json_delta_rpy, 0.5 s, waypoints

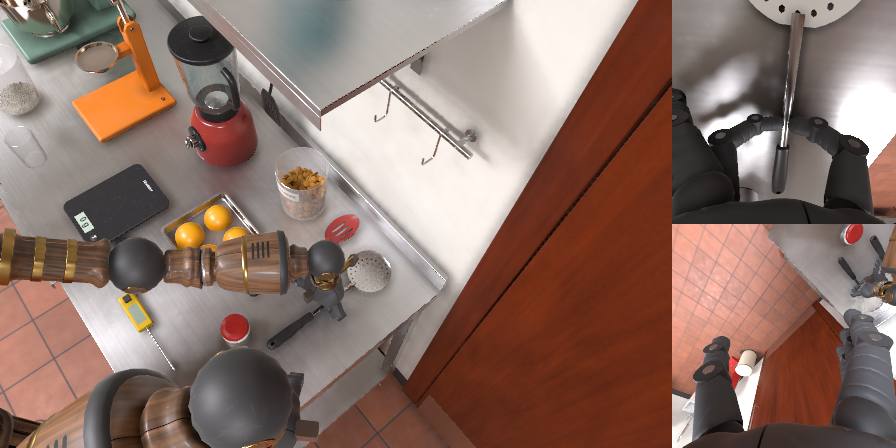R 665 39 503, 0 0 -100, 0 100 0, 126, tips 0 -75 145, 23 74 147, 0 74 147, -23 74 147. L 693 405 4, 0 0 -100, 71 -70 0, 3, tips 0 13 129, 23 -102 129, 0 -8 130, -23 -102 130. Camera 733 -36 1140, -3 50 -86, 99 10 3

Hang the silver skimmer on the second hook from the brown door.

{"right": {"position": {"x": 0.2, "y": 0.0, "z": -0.2}}, "left": {"position": {"x": 1.2, "y": 0.9, "z": 12.4}, "rotation": {"roll": 0.0, "pitch": 0.0, "yaw": -0.5}, "grip": 0.00, "thumb": {"thumb_x": 0.0, "thumb_y": -13.8, "thumb_z": -7.6}, "index": {"index_x": 0.0, "index_y": 11.7, "index_z": 9.5}, "middle": {"middle_x": 0.0, "middle_y": 20.7, "middle_z": -14.8}, "ring": {"ring_x": 0.0, "ring_y": 13.3, "ring_z": 10.1}}}
